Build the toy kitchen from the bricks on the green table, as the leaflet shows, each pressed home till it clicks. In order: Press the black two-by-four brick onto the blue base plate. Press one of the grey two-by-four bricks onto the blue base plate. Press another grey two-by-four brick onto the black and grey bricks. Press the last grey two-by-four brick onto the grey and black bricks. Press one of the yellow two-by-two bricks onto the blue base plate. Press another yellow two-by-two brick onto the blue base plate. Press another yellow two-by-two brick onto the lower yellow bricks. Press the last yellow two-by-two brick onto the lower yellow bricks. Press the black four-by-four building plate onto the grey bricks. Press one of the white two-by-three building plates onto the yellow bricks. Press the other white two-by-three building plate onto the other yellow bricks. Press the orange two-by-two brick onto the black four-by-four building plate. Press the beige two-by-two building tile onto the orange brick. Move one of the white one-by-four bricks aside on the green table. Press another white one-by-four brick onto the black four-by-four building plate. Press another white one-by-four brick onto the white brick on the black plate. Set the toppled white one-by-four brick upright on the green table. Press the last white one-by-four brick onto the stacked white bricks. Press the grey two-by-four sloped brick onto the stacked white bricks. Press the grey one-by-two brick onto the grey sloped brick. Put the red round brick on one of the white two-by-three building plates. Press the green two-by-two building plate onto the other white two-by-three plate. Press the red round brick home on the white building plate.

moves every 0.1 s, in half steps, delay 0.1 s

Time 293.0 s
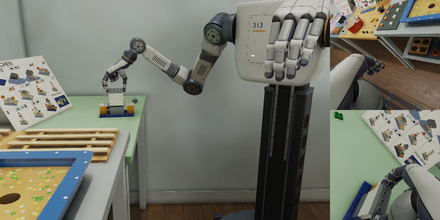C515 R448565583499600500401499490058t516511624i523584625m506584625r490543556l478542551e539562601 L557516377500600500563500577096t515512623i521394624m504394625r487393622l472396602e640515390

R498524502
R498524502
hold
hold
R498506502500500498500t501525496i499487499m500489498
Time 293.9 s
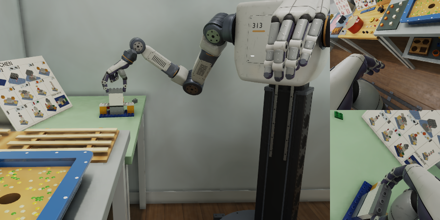C515 R448566583499600500400499490062t515509624i524586625m506586625r490543556l478542551e539562601 L557516377500600500563500577096t515512623i521394624m504394625r487393622l472396602e640515390

R500498502t500490500i500510500m500510500r500498503l501498502
R501476508500502500500t500492500i500507500m500508500r500497504l501497504
R505456520500504500500t500496500i500502500m500502500r500498506l500499504
R515458555500512500500l500499503
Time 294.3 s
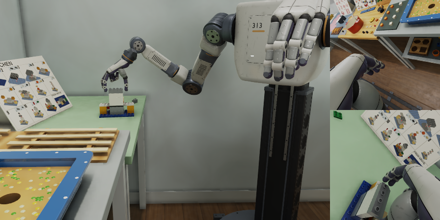C515 R448562585499600500400499491079t515500624i524593625m506594625r490540560l479540554e538560602 L556516377500600500563500577096t515512623i521394624m504394625r487393622l472396602e640514390

R522472590500520500500t500501500r500500502
R529492610500528500500r500500502l500500502
R529504614500532500500r500500502l500500502
R529514614500534498500r500500502
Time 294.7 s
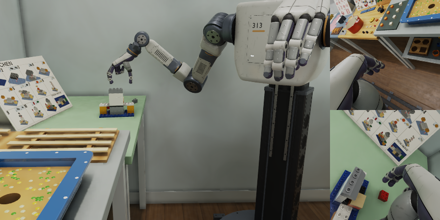C515 R453559605499600500400499508076t515501624i524592625m506592625r490540564l478540557e543560604 L556516377500600500563500577096t515512623i521394624m504394625r487393622l472396602e640515390

R529520614502536498500r500500502l500500502
R529528610502536500500r500500502
R527536610502536500500l501500501
R526546604500534500500
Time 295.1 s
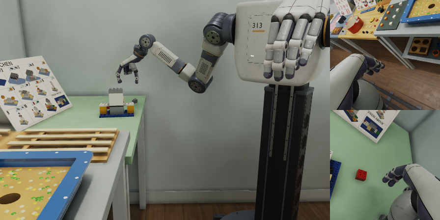C515 R458564627500600500406500533076t515501624i524592625m506592625r490540566l478540559e549560605 L556516377500600500563500577096t515512623i521394624m504394625r487393622l472396602e640515390

R524558596500532500500l501499501
R519576575502526500500
R513588553502520500500
R506580526502512500500
